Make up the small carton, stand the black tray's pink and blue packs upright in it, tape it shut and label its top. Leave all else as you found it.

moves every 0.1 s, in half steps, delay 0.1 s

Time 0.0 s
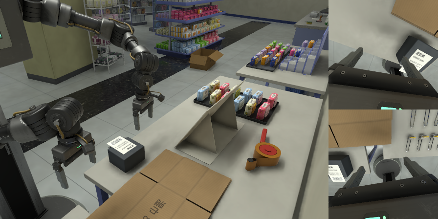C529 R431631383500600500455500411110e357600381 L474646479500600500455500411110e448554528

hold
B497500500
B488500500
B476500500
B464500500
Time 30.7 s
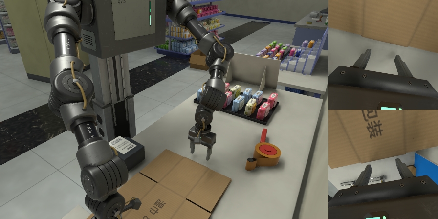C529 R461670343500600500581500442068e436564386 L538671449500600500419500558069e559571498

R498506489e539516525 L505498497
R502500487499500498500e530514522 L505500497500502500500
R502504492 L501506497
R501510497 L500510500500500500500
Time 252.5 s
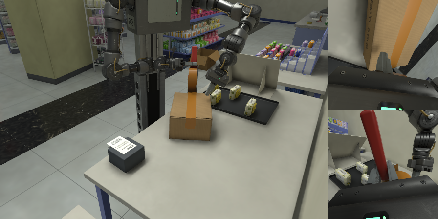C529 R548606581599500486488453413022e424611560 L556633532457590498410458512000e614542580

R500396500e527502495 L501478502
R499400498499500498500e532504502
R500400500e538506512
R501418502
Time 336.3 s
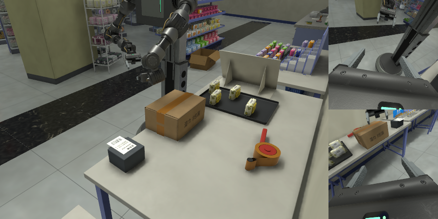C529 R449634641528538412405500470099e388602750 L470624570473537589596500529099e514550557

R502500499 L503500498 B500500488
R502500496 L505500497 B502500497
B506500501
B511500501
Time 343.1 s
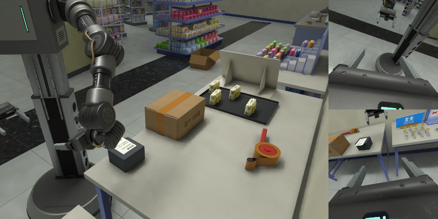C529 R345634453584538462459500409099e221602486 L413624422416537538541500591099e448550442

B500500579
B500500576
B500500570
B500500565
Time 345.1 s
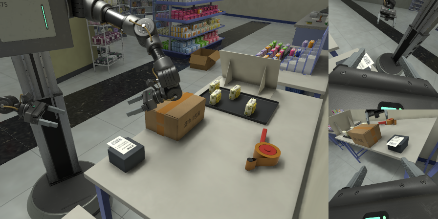C529 R382634469592538508509500400099e261602435 L456624475408538492491500600099e478550514

L482504497492480479460e543518631
L485502495490480476460
L480504491487474468460
L476504487483464461461
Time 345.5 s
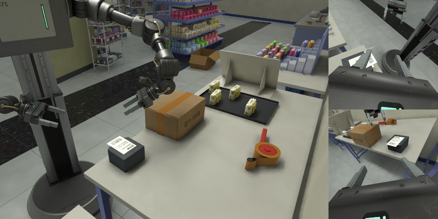C529 R382634469592538508509500400099e261602435 L452626474416550478479508598060e485553535

L472502485480458456500
L468500487479456454500
L468500487479456454500
L468500487479454454500
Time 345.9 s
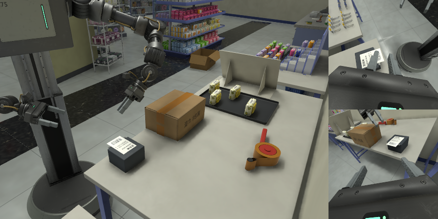C529 R382634469592538508509500400099e261602435 L447627471444567452460529587028e486557561

L468500487479454454500
L468498489479456454500
L470498493481458458500
L474498495483462461500
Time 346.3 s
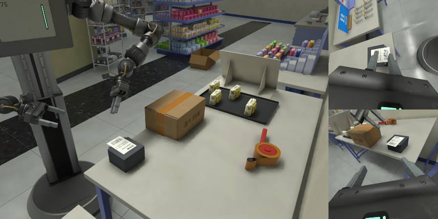C529 R382634469592538508509500400099e261602435 L441627469484570431450555567028e483562571

L475500494485468464500
L479502496487472471500
L485504498490478476500e401624518
L487506498492480479500e374630516
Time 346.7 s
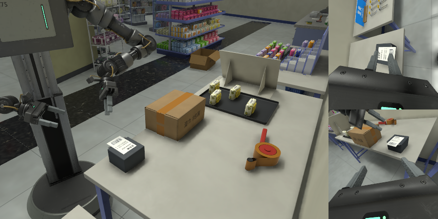C529 R382634469592538508509500400099e261602435 L436626468515563424451571550028e472580574

L489506497492480479500e347632507
L492510498489476474500
L490514499487470468500
L490518499487466463500e296590485
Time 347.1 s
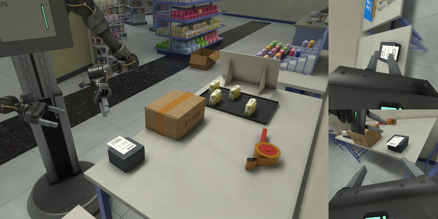C529 R382634469592538508509500400099e261602435 L434628467534555424456581539028e445604575

L490522499484460458500e297564484
L494526499483456454500e314538480
L498540497484460456500e346520470
L500550493487468463500e398510460
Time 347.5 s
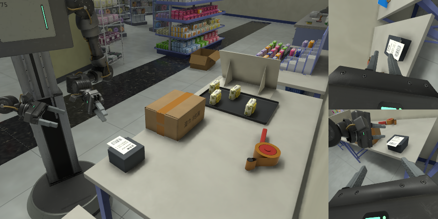C529 R382634469592538508509500400099e261602435 L432633467565534433472594521028e407618572

L502544492490480476500
L503526493
L503510498
hold
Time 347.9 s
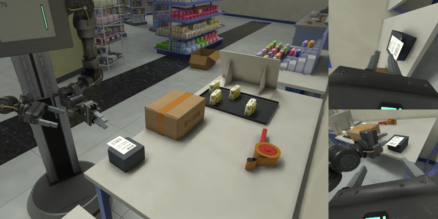C529 R382634469592538508509500400099e261602435 L433640466577521440484598513028e394619566

hold
hold
hold
hold
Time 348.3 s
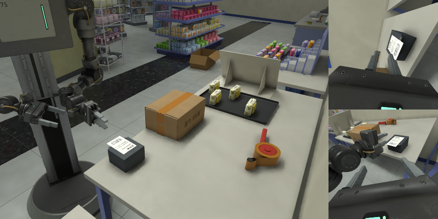C529 R382634469592538508509500400099e261602435 L433640466577521439484598513028e394619566

L513544494500504500500
L524584490500506500500
L529588487
L526564482
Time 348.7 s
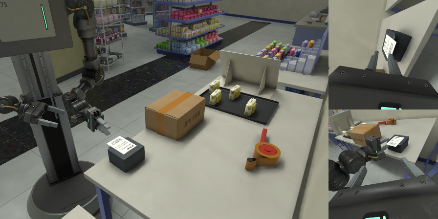C529 R382634469592538508508500400099e261602435 L436650465576520438484598513028e396619565

L528536473
L533520470
L529510475
L519506486501500502472
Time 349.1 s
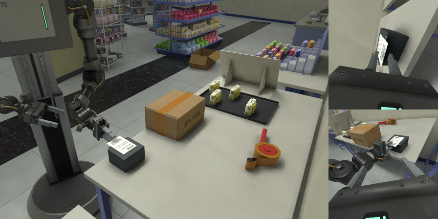C529 R382634469592538508508500400099e261602435 L442657459575520437484598513028e398620559

L510500494
hold
hold
L498496501
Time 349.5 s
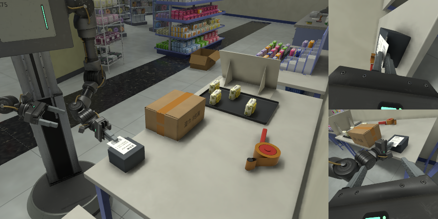C529 R382634469592538508509500400099e261602435 L444658458575521438484598513005e399620557

L498500501
L498496501
L497486502
L495472503
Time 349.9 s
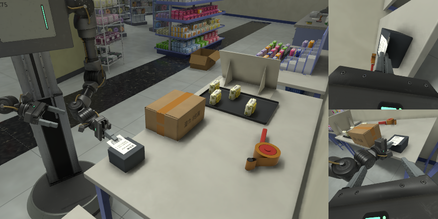C529 R382634469592538508509500400099e261602435 L444656458575521438484598513000e400620558

L490450506
L487430510
L485412514
L485408514e505498520
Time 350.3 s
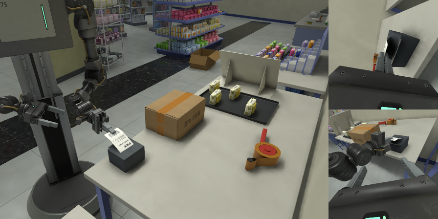C529 R382634469592537508509500400099e261602435 L442645459575521438484598513000e400620561

L489436509e505498511
hold
hold
hold
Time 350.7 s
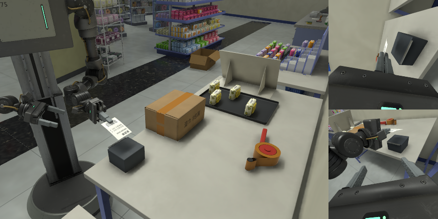C529 R382634469592538508509500400099e261602435 L440635461575521437483598514000e401619564

hold
hold
R500460500 L500470500
R500428500 L500442500
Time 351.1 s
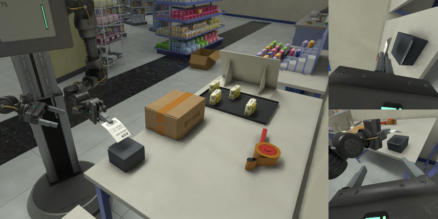C529 R382634469592538508509500400099e261602435 L440634461575521438484598513000e400619564

R500438500 L500426500
L500430500e470502497
L500454500e469502500
Le482500502
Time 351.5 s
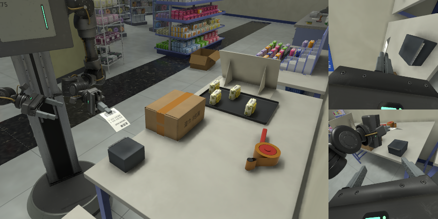C529 R382624469592538508508500400099e261601433 L440621461575521437483598513000e398619563

L500498500
hold
R500500500
hold
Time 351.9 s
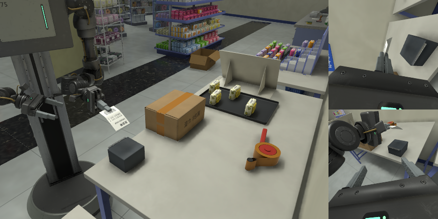C529 R382624469592538508508500400099e261600433 L440620461575521438484598513000e396619563

B499500500
B491500500
B476500500
B461500500
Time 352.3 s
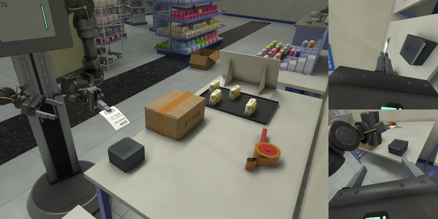C529 R381624470592538508509500400099e260600434 L439620462575521438484598514000e395619564

B450500500
B447500500
B452500500
B465500500
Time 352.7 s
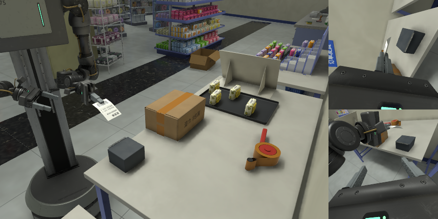C529 R367624491592537508509499400099e247600454 L425619483575520437484598513000e381619584

L506504491 B481500500
B495500502
B501500508
B501500516
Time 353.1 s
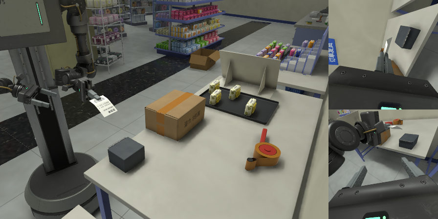C529 R365624494592538508509500400099e244600458 L423619486575521438484598513000e379619588

B500500525
B500500533
R500498504 L500500504 B500500540
L503502501 B500500548
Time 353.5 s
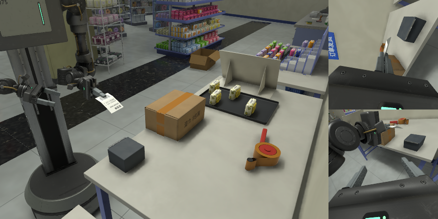C529 R371624499591537517518500402099e255600451 L430619497581521445483598511000e376619594

B500500554
B500500561
L499498503 B500500566
R499500503 B500500571
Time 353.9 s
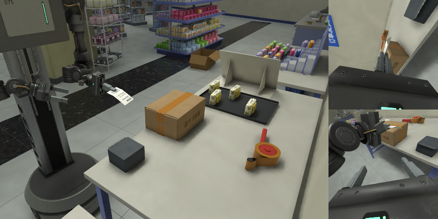C529 R381624510587538533535500406099e275601442 L439620518589521460481598508000e369619604

B500500575
B500500578
L501500502 B500500581
B500500584
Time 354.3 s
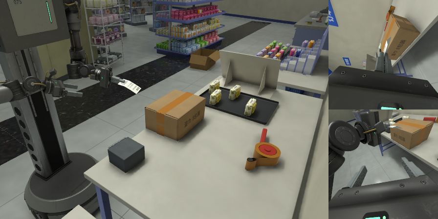C529 R389624524579538549553500415099e295601437 L445620543595521479479598504000e360619612

B500500585
B500500586
B500500584
B500500584
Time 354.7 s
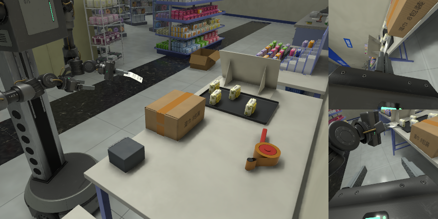C529 R396624543564538567573500431099e326601435 L444620576598521503479598499000e346619621

B500500582
B500500579
B500500575
B500500570
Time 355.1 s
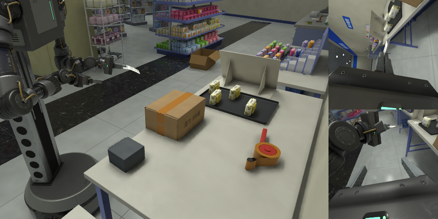C529 R397624565544538582588500453099e362601443 L435620609593521529480598494000e326619627

L499500498 B500500565
B500500560
B500500554
B500500547
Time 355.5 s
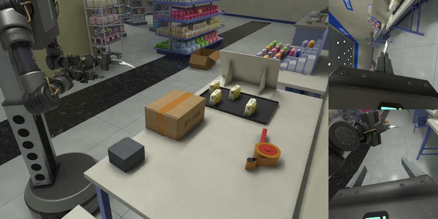C529 R395624578530538588595500468099e377601451 L425620627587521544481598491000e316619628

L502500499 B500500540
B500500532
B500500524
B500500516
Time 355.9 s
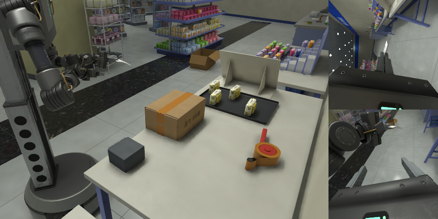C529 R392624586520538590598500478099e390601459 L417620639582521553483598488000e307619627

R501500497 L501498497 B500500508
B503500500
B510500492
B520500484
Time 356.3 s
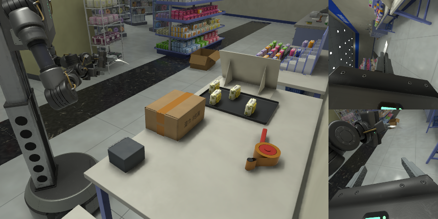C529 R393624587519537591598500480099e394600461 L417619641581521554483598488000e308619627

L506504501 B530500476
B539499469
L507504500 B547499462
L506502499500502500500 B554498458
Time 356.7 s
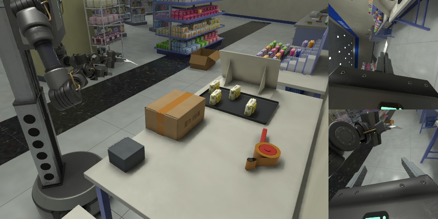C529 R408624586525538589596500473099e398601460 L436620637585521548482598489000e321619630

B560498454
B565497449
B568497448
R503500498 L502500499 B571497446
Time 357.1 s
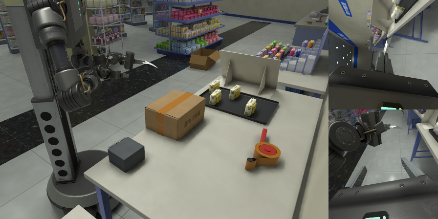C529 R440624578539538584591500458099e411600454 L476620624592521533481598493000e365619636

B571497447
B569497446
B567497448
B563497451
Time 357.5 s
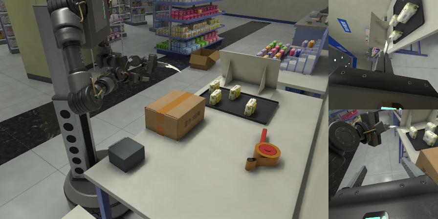C529 R467624567550538578584500446099e420600449 L509620607596521520480598495000e396619636

B559497455
B552498461
B545498467
B537498472
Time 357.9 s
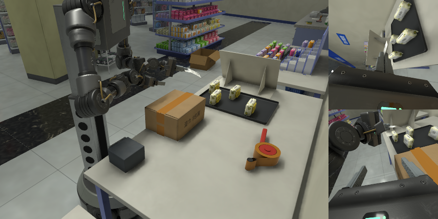C529 R490624553560538571576500435099e429600443 L537620588597521508479598498000e430619630

B528499479
B519499488
L496498505
R496498505
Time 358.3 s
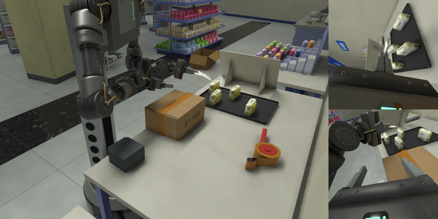C529 R500624546564538567572500431099e433600439 L549620578598521502479598499000e447619626

hold
hold
hold
hold
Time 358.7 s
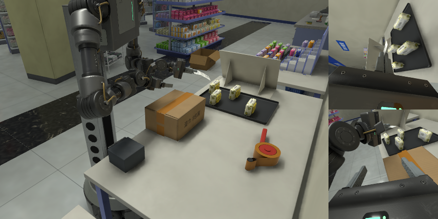C529 R499624547564538567573500431099e433601439 L548620579598521502479598499000e447619626

R513494487488498512460 L501498476500526500500
R520488476476496522460 L496496455500552500500
R528482466469496526460 L494496445503566501500
R531484467467496527460 L496498444503568501500
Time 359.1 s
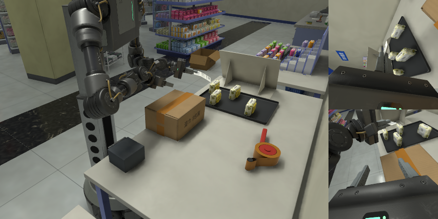C529 R502622543559549564574500432075e440597436 L548619573596520481480598504000e451618636

R532484464469496526460 L494498445501566502500
R530484461469496526500 L490500445501564502500
R526484458469496526500 L485498446503566501500
R527484455466496528500 L484498447503568501500
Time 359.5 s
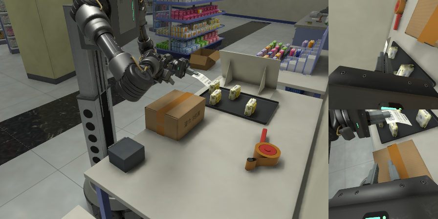C529 R508619537547570553576499435028e472575432 L547618562579521443483598513000e468610659

R528484454465496531500 L483498449504570502500
R530484453465496531500 L483500449502570503500
R528482454466496528500 L482500452502570503500
R526482454466496528500 L481498450504570502500
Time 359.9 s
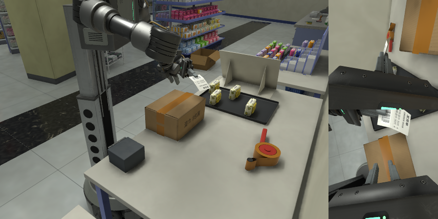C529 R513616528531588537578499437028e496545441 L543618552546522414491597521000e489597671

R527482455467498527500 L481498453503568501500
R531484455471498525500 L480498456503568501500
R535484453474498523500 L479500459504570502500
R535486453478496521500e516452526 L482498459504570502500e602448421
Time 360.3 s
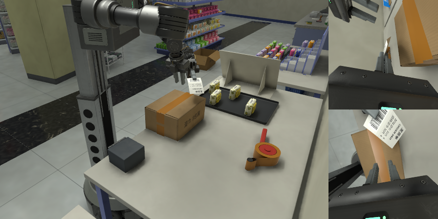C529 R520612518512598515579500439028e505527450 L539618542496524403503597524000e512585663

R525494464483498515500e512464523 L482500459504568502500
R514504480 L482500459503568501500
R503508493 L482506455503562501500
L486512450503552501500
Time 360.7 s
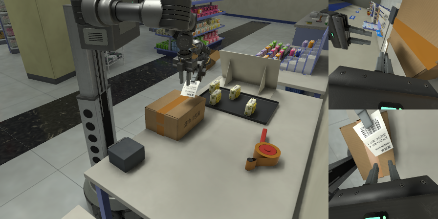C529 R524612514505600508580501440028e506523453 L536618535458525413511597522000e527578648

L491516459503534501500
L495514477502516499500
L498510497
hold
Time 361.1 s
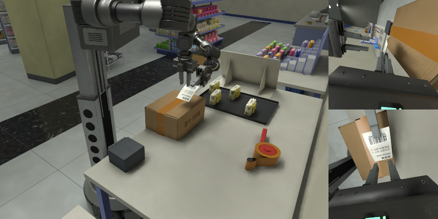C529 R524612513506599508580500440028e506523453 L535621528441526423515597521000e536570626

L499500503
hold
R501502497
hold
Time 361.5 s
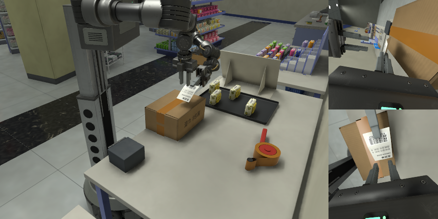C529 R524612514506599508580500440028e506523453 L535621528442526423516597521000e536570626

R500502500 L500502500
R505526504 L504526502
R511560507500498500500 L507558503500498500500
R512586509 L506568501
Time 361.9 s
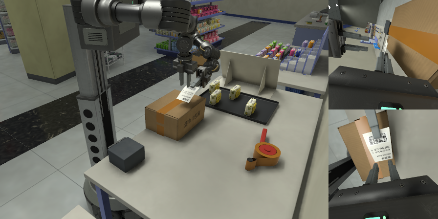C529 R524615514506600508580500440028e506524453 L535624528442526423516597521000e536571625

R510590508 L506554501
R504586507 L504540502
R503574505 L501536506
R500560504e498540513 L501526506
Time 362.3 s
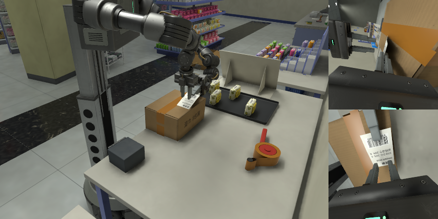C529 R526635515505600508580501440028e507540457 L536636529442526423515597521000e533575617

R499544503e498526508
R500532500
R500524500 L500500500500500500514
R499516498
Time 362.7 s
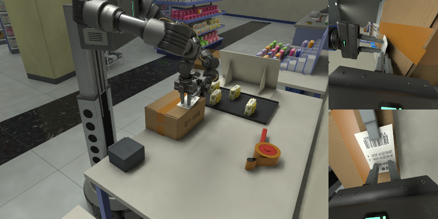C529 R526641516506599508580501440028e506544458 L536637529442526423515597521000e533575616

hold
hold
hold
hold
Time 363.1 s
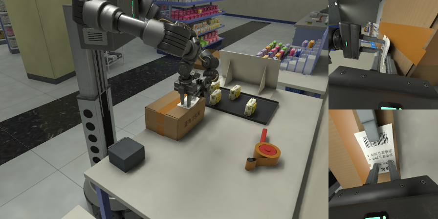C529 R526642516506599508580500440028e506545458 L536637529442526422515597521014e533575616

L501500502
L509498511
L519498523
L527496533
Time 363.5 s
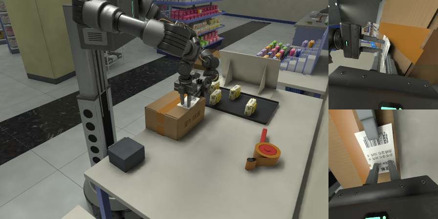C529 R526642516506599508580500440028e506545458 L537637530442526422515597521014e533575616

L525494534
L519494523
L509498511
hold
